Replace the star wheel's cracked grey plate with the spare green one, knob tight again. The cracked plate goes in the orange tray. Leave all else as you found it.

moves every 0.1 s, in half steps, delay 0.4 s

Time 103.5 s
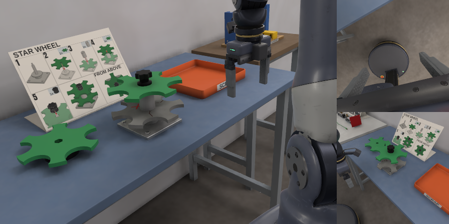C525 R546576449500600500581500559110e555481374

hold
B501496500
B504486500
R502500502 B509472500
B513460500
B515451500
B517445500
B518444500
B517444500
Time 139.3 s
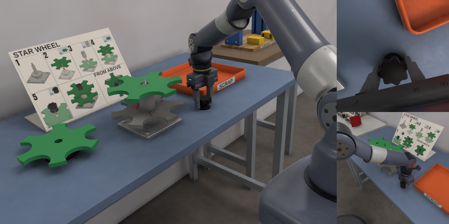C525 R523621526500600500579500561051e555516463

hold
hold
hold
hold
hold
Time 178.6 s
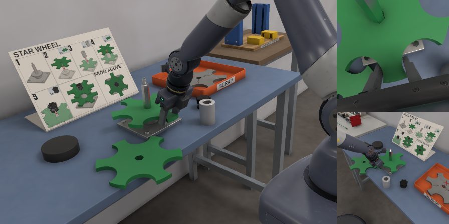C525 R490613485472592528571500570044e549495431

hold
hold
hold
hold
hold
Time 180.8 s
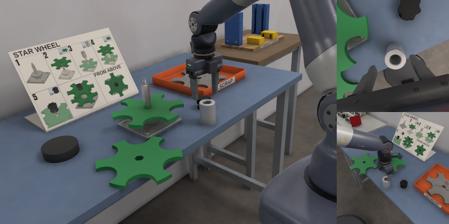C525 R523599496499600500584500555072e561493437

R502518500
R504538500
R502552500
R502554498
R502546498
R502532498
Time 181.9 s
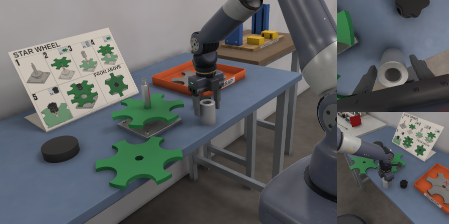C525 R524614497500600500584500554072e557498444

R502498500500500500460
R502498498500500500460
R502498498500500500460
R502498498500500500490
R502498500500500500490
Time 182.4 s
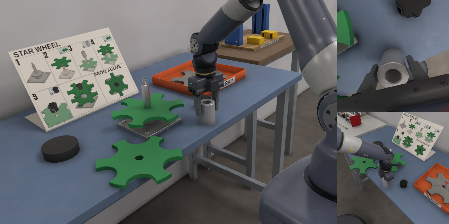C525 R523614497500600500584500554055e557498444

R502498500500500500490
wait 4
R500474498
R496448500500498500500
R480424501500494500500
R462410504500492500500
R448408503500490500500
R438414505500488500500
R432420507500488502500
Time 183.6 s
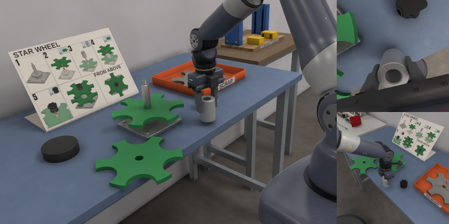C525 R523609497500600500584500555052e558496442

R428424506500490502500
R424426506500490500500
R422432506500490500500
R418436508500490500500
R416444508500490502500
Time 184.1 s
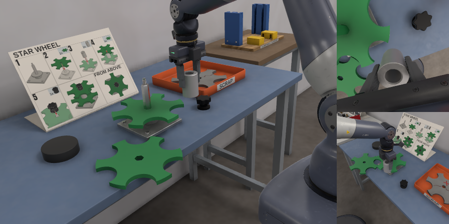C525 R509586498500600500578500562052e556494437

R418458508500490502500
R428474506500492500500
R450498503500494500500
R474514503502496502500
R492512502
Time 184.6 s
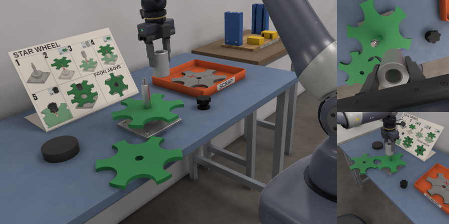C525 R486569500500600500572500569052e545502440

hold
hold
hold
R504516498500498500500
R502536498
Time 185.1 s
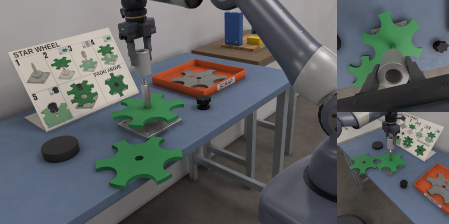C525 R474568502500600500568500573052e536511444

R502542500
R502534500
R504532498
R504534498
R504546498
R502558500
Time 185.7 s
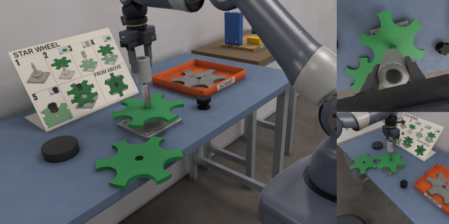C525 R474575502500600500568500574052e536512444

R502560500
R502554498
R504540498
R504526498
R502512500
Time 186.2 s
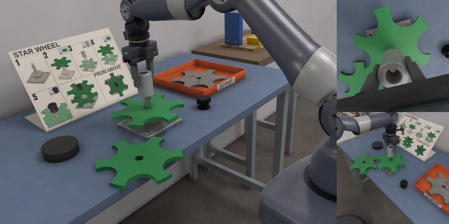C525 R474588502500600500568500574052e535513445

hold
hold
hold
R504498498500500500520
hold
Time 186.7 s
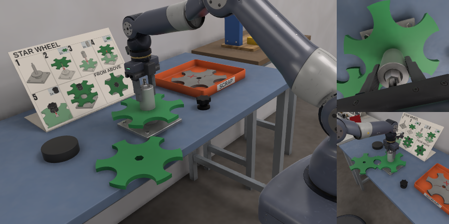C525 R474599502500600500568500574052e534516446

hold
R502498500
hold
hold
hold
hold
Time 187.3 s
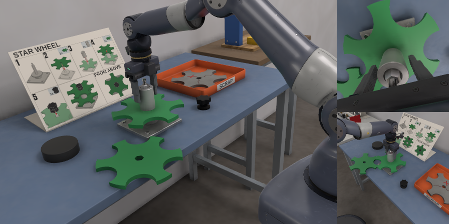C525 R474598501500600500568500574071e534516446

R502474498
R502446500
R502420500
R502410498
R503422486502502502500
R505448470504504504500
R511480440506504506500
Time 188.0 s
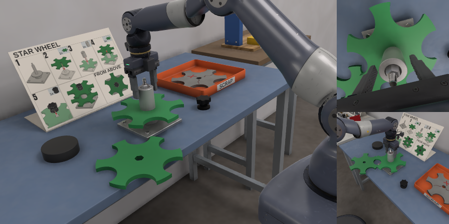C525 R474593502500600500568500574072e534514445

R514504415508504506500
R515522401510506508500
R515534401510506508500
R517540405510506508500
R515542405510506508500
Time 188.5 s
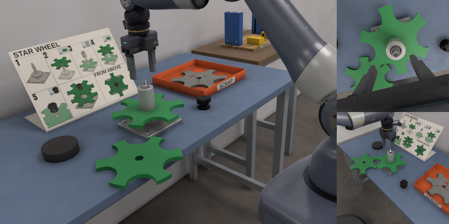C525 R475577495497600503569500572072e540505438

R515544405509506510500
R515546407509506510500
R517550409510508508500
R514550411508508508500
R514552411508506508500
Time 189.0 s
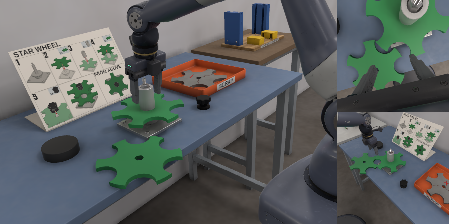C525 R478587468490599513573498568072e549491421

R514554413510506508500
R514554419510506508500
R511550430508504508500
R508542450504504506500
R508532468502504504500
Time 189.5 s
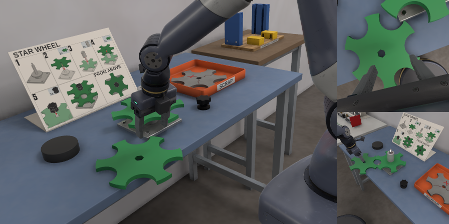C525 R481601443483596523578499563072e551488410

R505516486
R502504496500500502500
hold
hold
R502514502
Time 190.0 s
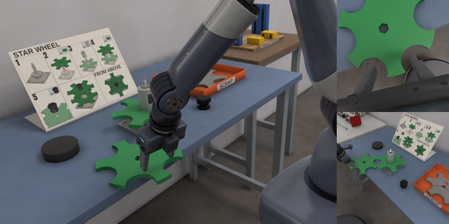C525 R483613427478593530580500559072e545490403

R502530502
R502540500
R502540500
R502534500
R502526500
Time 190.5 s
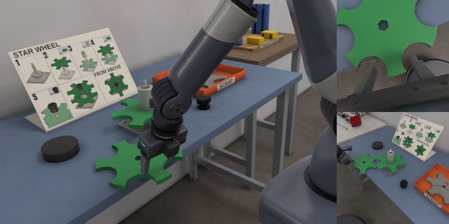C525 R483616427478593530581500559072e544491403

R502514500
hold
hold
R502498500500500500460
R502498500500500500460
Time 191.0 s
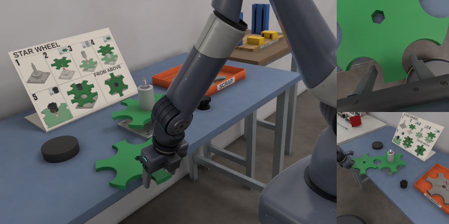C525 R483625427478593530581500559072e536496404

R502498500500500500460
R502498500500500500460
R502498500500500500460
R502498502500500502460
R502498502500500502490
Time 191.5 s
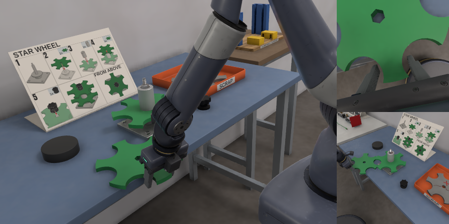C525 R483625426478593530580500559057e535496404

R502498500500500500490
R502498500500500500490
hold
hold
hold
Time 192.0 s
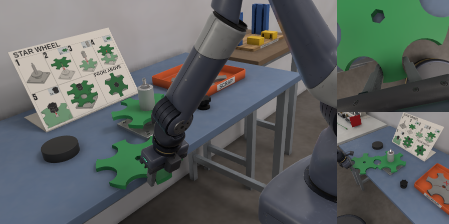C525 R483625427478593530581500559043e535496404

hold
R502484500
R502464502
R500438502
R500414502
R500400502
R502396508
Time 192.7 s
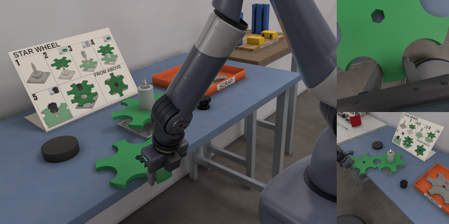C525 R484624426478593529580500559043e536495404

R503400524502496502500
R506404542502494502500
R509416563502494502500
R508426577504496502500
R510438589504494502500
